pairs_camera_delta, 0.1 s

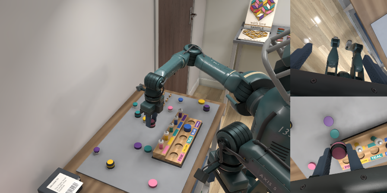R 26 109 1161, -4 80 60, 59 -46 66, 33. L 204 266 714, 3 83 56, -27 -53 80, 110. Base. Camera 913, -3 -83 -56

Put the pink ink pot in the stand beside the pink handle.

R: position x=+41 y=+21 z=-18 rotation rx=-0.3 ry=+0.3 rz=-0.4 grip=-33 | L: position x=+0 y=+0 z=+0 | base forward=+0 left=+0 turn_left=+0.0
